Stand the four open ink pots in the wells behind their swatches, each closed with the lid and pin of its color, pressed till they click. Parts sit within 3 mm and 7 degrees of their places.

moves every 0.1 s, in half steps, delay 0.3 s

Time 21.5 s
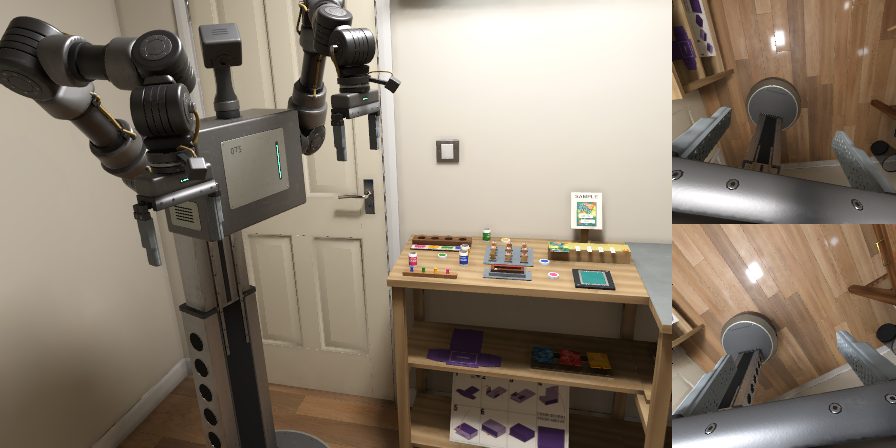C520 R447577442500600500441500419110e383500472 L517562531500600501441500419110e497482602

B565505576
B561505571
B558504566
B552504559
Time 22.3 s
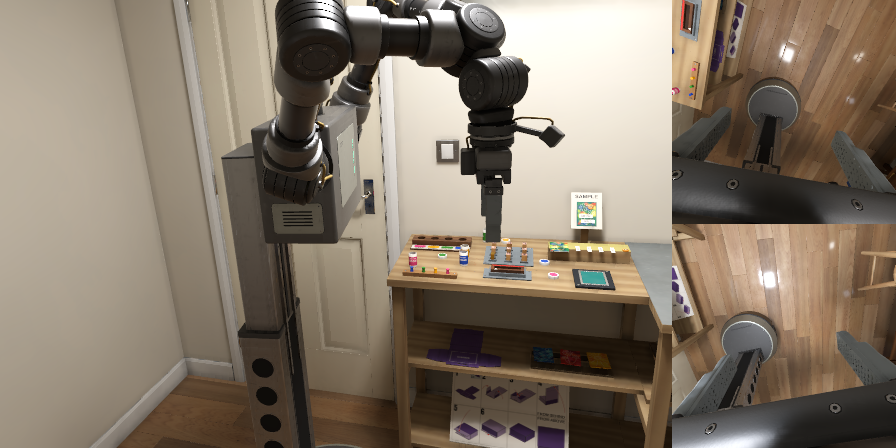C520 R564577446500600500482500402110e494500444 L587562556499600500482500402110e540482612

B520502522
R492498497 L492498497 B512501512
B505501505
hold
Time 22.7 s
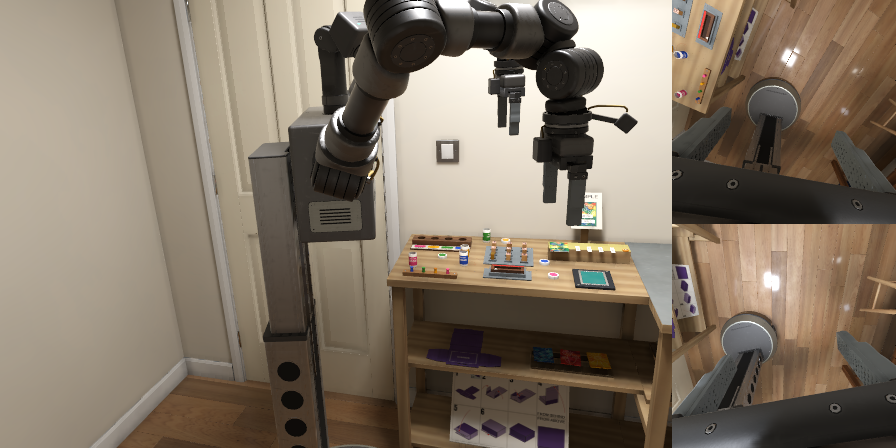C520 R592577456500600500494500400110e527500446 L603562568499600500493500400110e550482618

hold
hold
hold
R505502502
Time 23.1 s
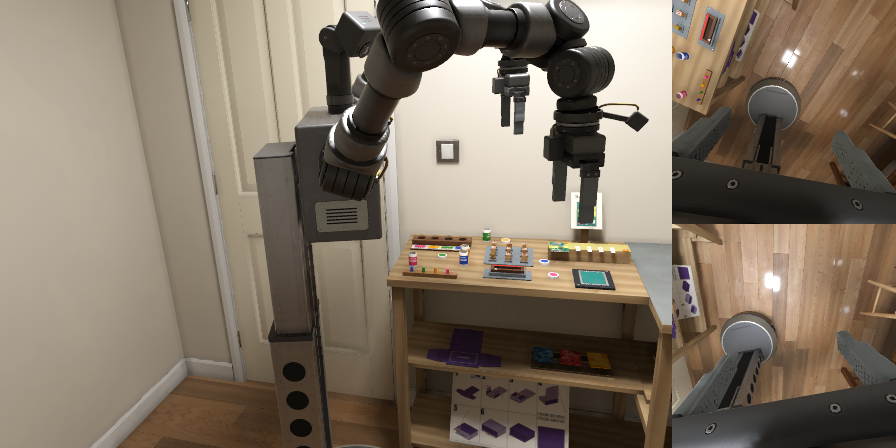C520 R594577456500600500494500400110e532500447 L604562568500600500494500400110e553482619

hold
hold
hold
L498510512500494500460 B500500500
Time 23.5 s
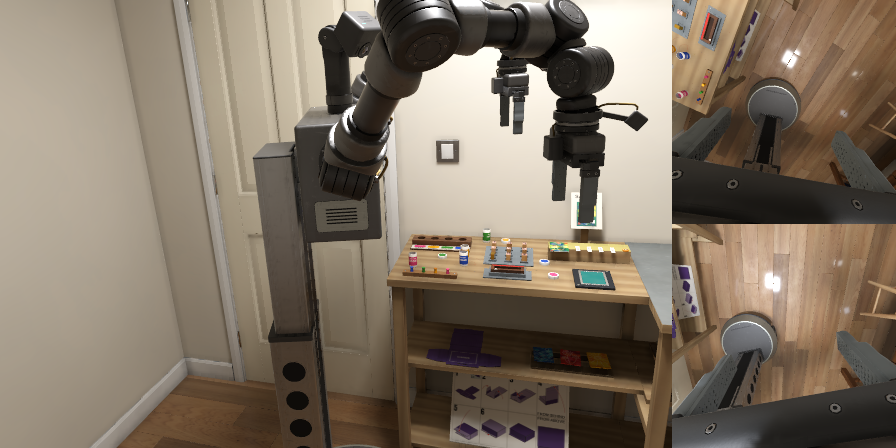C520 R595577457500600500495500400110e532500447 L605562569500600500495500400110e552482619

L505524528500488500460
L514544553500476500460
L516562569500468500460e543512560
L512572580498464501466e560524579
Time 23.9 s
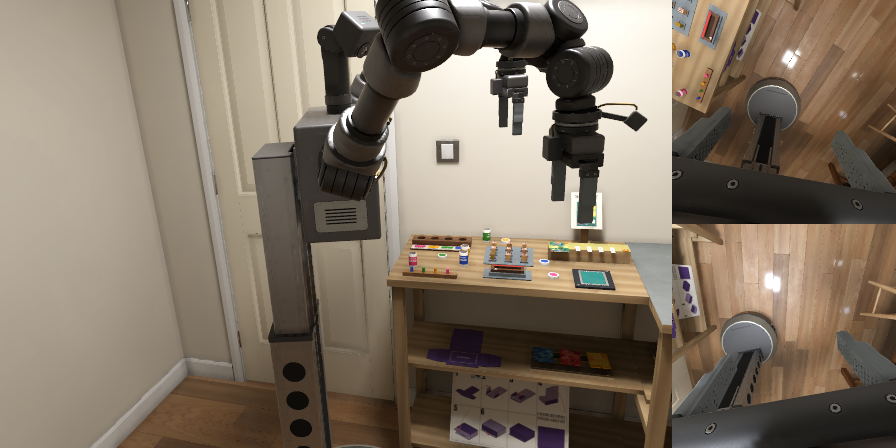C520 R594577456500600500495500400110e532500447 L604563570500600500498500400108e553482620

L509574583500462500500e563532586
L506574585500462500500e557536582
L500574582500462500500e552540582
L498576581502460499500e551548585
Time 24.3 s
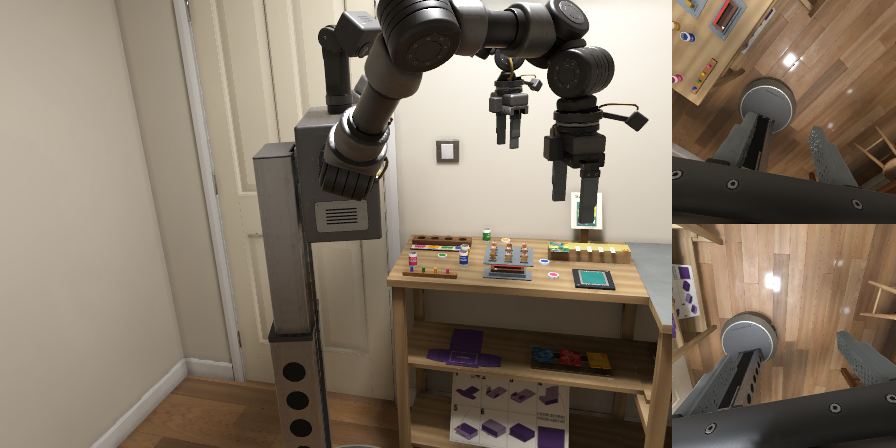C520 R595577456500600500495500400110e532501447 L607576585499600499521500402052e561485632

L494576579502460499500e552558586
L491578580500462500500e548566588
L486578580500462500500e539566586
L482578580500460500500e531570583
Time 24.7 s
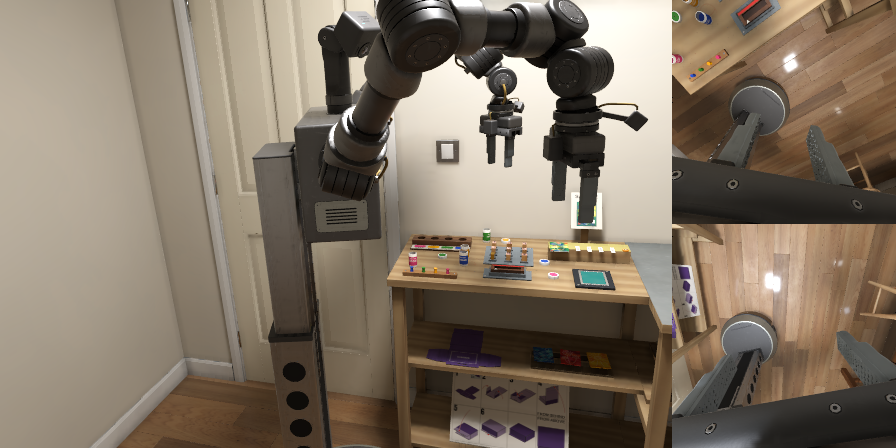C520 R594577456500600500495500400110e532501447 L607592602500600500548500412052e573494650

L477578579500460500500e525572583
L472578577500462500500e516568578
L469576576500462500500e510576574
L467576575502460499500e504580576
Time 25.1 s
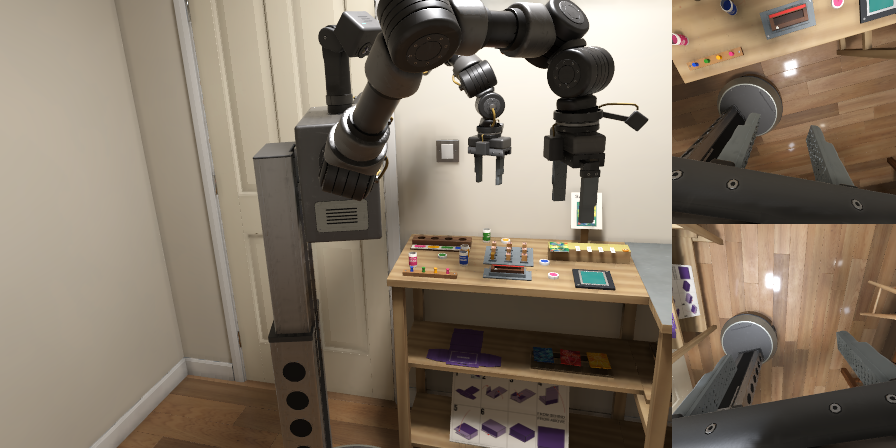C520 R595577457500600500495500400110e532501447 L604609619500600499571500430052e582508668

L463576572500460500500e498588577
L459576572500462500500e490582574
L456576571500462500500e482576569
L453576568500462500500e473582570
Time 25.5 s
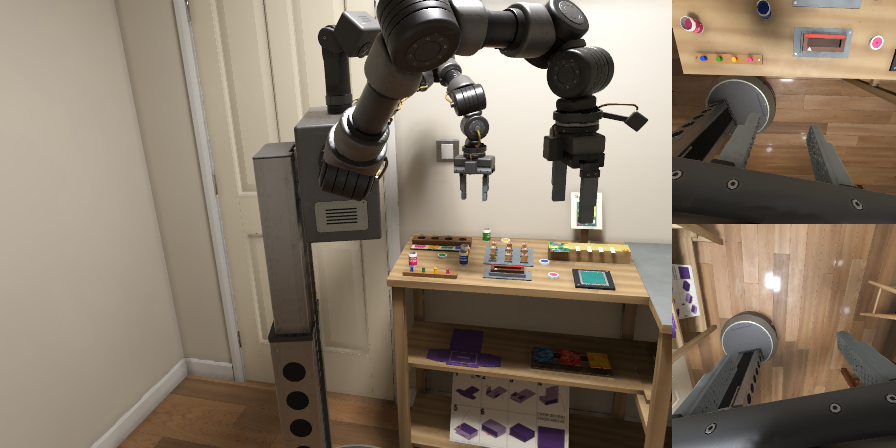C520 R595577456500600500495500400110e532501447 L598625635500600500588500453052e584524685

L449574565500462500500e466582569
L446574567502460499500
L444572563500460500500e450572561
L440572563500460500500e438578563
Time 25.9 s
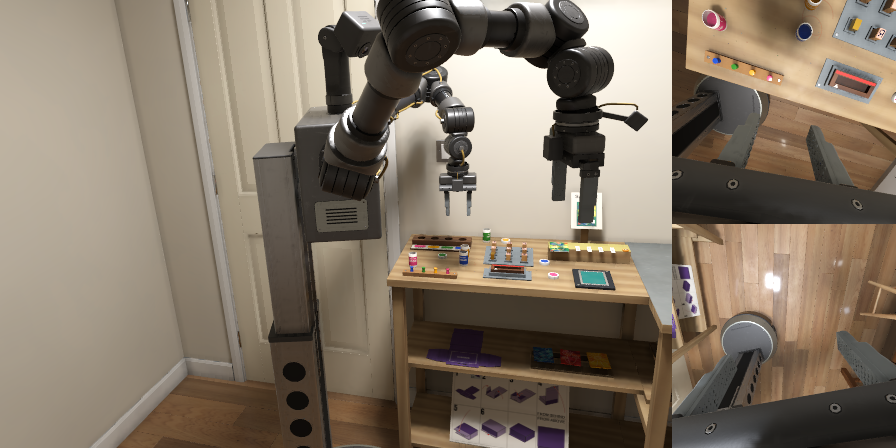C520 R595577457500600500495500400110e532501447 L588642650500600499598500479052e580541701

L437570562500462500500e430574560
Re499500503 L436568560500462500500e420570558
L434570559500462500500e407570553
L432566555500462500500e405554547
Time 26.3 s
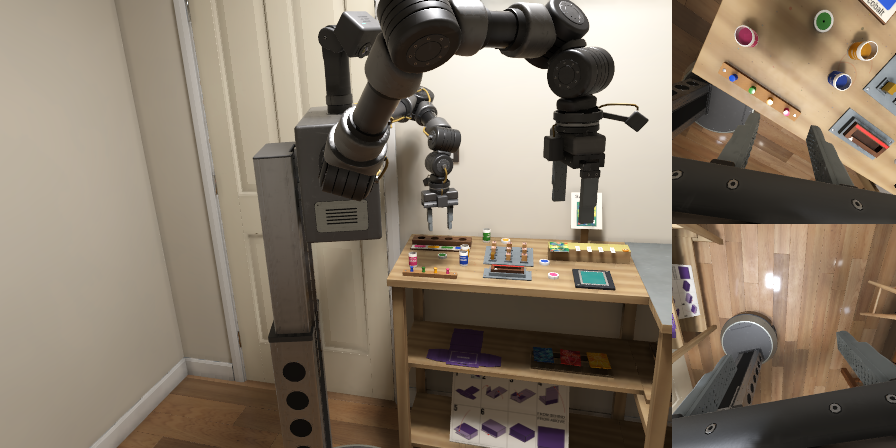C520 R595577457500600500495500400110e532501447 L576657663500600500600500509052e569558715

L435562552500464500500e412534538
L449546539500474500500e432520525
L467528525502488499500
L484514509
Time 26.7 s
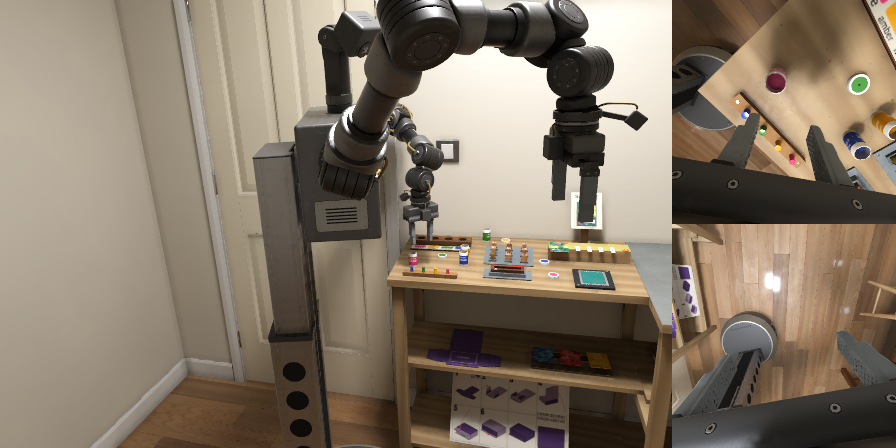C520 R594577457500600500495500400110e532500447 L562672675500600500593500536052e551571726

L496504502500498500500
hold
hold
L501510502
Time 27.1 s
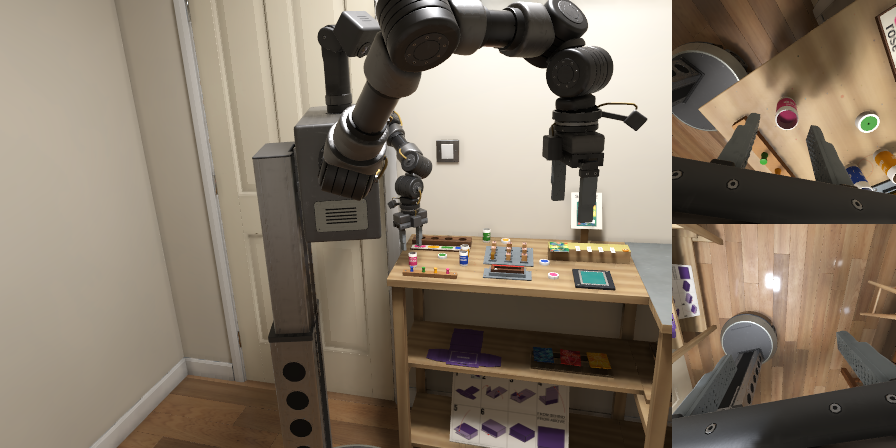C520 R594577457500600500495500400110e532500447 L556677680500600500590500544052e541574730

L503524503500502500500
L503536503e504520498
L503540501
L500534500
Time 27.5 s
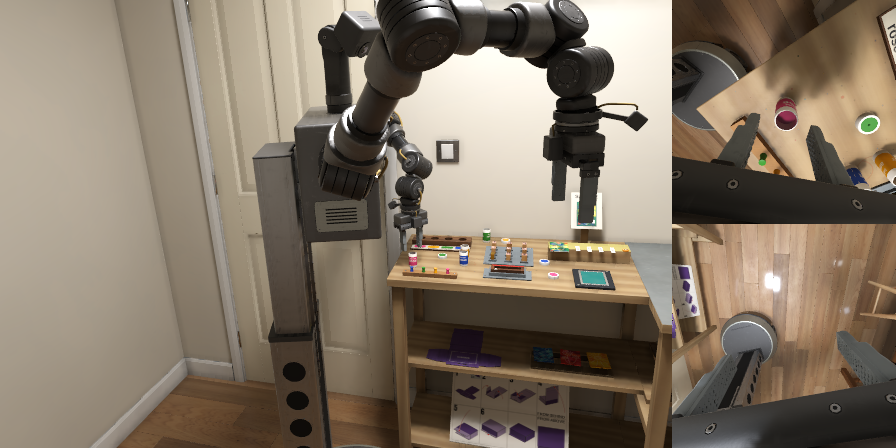C520 R594577457500600500495500400110e532500447 L556679680500600500590500544052e541575730

L500524500
L500512500
hold
hold
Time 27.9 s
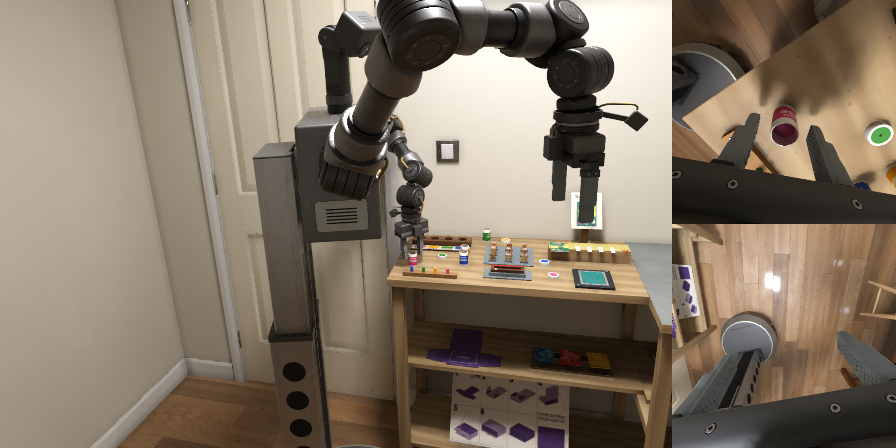C520 R595577457500600500495500400110e532500447 L557686680500600500590500544052e543579729

L500500500500500500471
hold
hold
hold
hold
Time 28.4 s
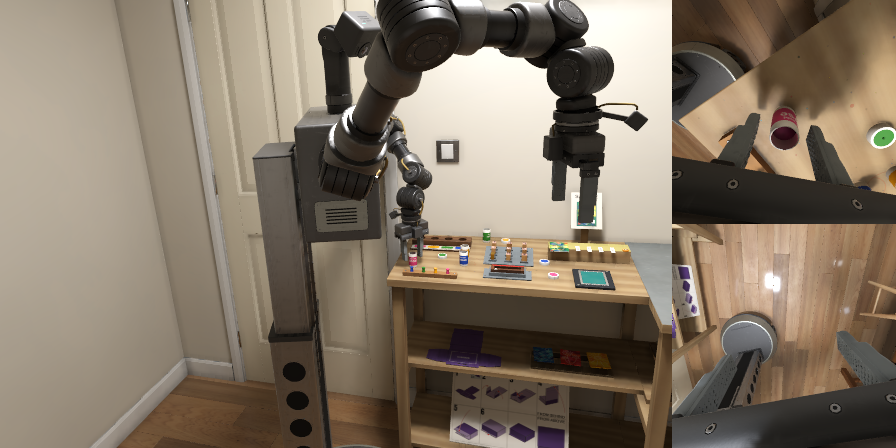C520 R594577457500600500495500400110e532500447 L557687680500600500590500544052e543579728

hold
L500492500
L500478500
L504464516
L512454538
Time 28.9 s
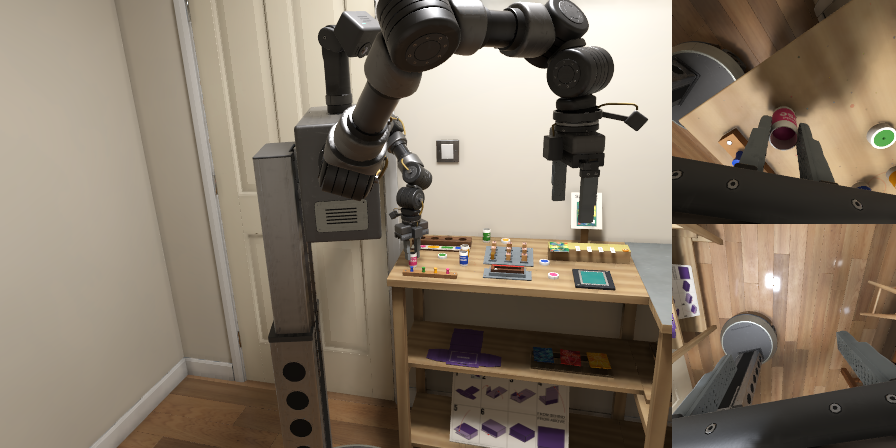C520 R594577457500600500495500400110e532500447 L557687680500600500590500544028e543580728

L519456564
L524468586
L527480599
L531486602
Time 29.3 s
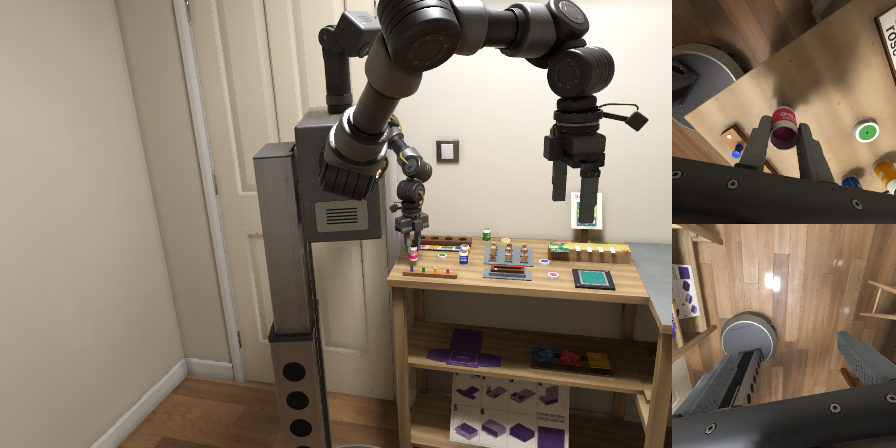C520 R595577456500600500495500400110e532500447 L558681684500600500590500544028e538575731

L532488601
L532488600
L530490600
L528492597
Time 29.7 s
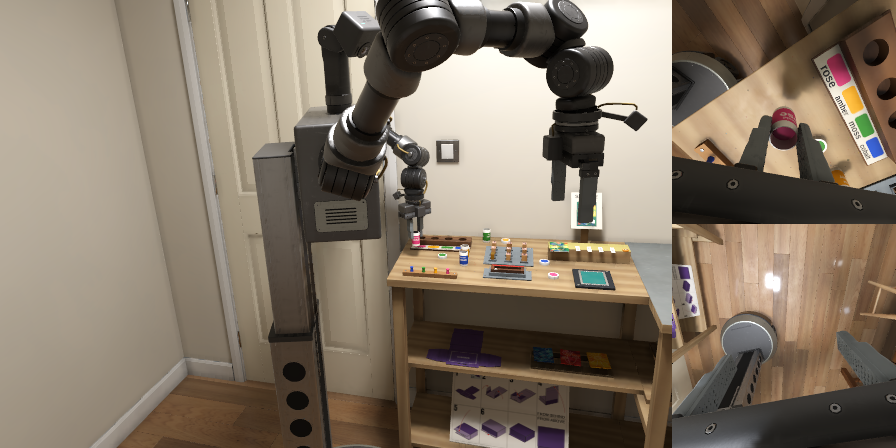C520 R594577457500600500495500400110e532500447 L564675703500600500590500544028e524570734

L522496582
L515502555
L510504528
L505502511
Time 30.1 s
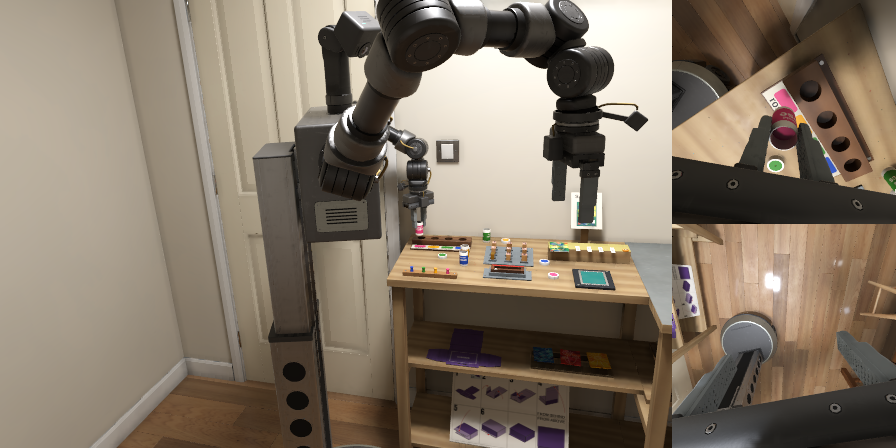C520 R594577457500600500495500400110e532500447 L570673724500600500590500544028e521569734

hold
hold
hold
L502514499
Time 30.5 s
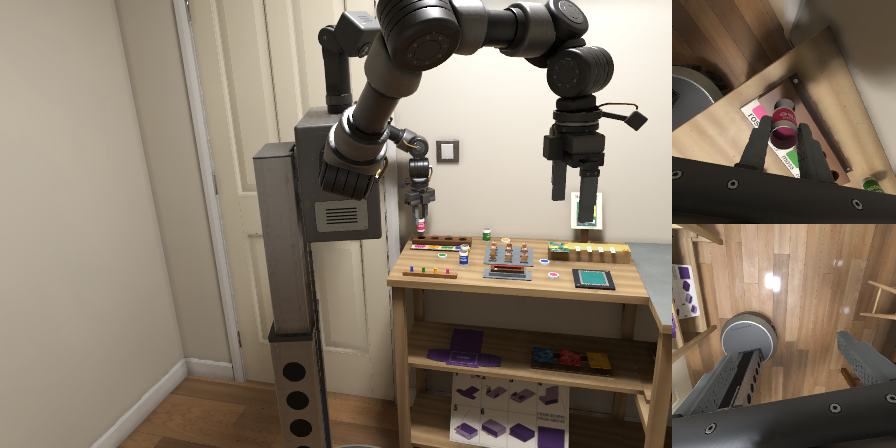C520 R595577457500600500495500400110e532500447 L572674732500600500590500544028e522569734

L502528499
L502534499
L500530500
L500528500
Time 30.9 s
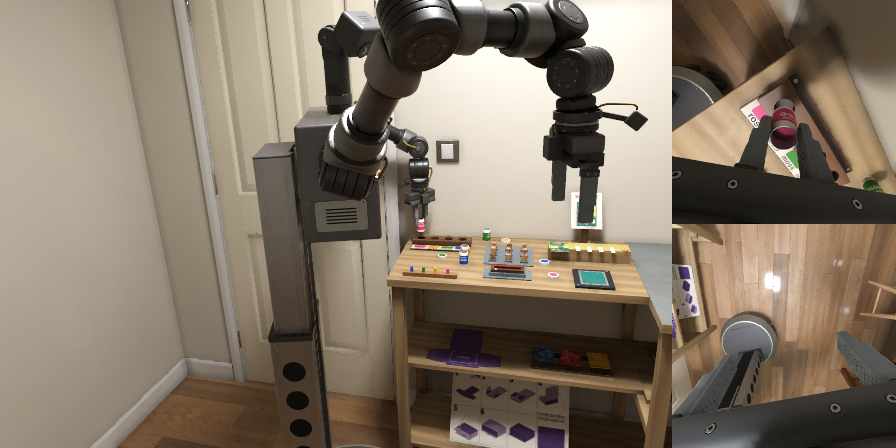C520 R594577457500600500495500400110e532500447 L572675732500600500590500544028e523569734

L499526498
L497524499
L500520500
L500512500
